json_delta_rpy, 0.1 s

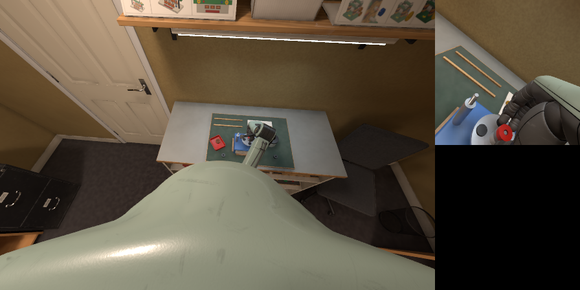R 578 -182 144, 0 -1 -100, 100 -3 0, 25, tips 20 34 149, 30 79 150, 8 79 150, -13 48 79. Camera 95 3 915, 47 2 -88, 4 -100 0

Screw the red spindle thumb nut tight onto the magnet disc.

{"arm": {"position": {"x": -0.5, "y": -0.5, "z": -0.5}, "rotation": {"roll": 0.1, "pitch": 0.1, "yaw": 7.8}, "ring": {"ring_x": 0.0, "ring_y": 0.3, "ring_z": 1.0}}}
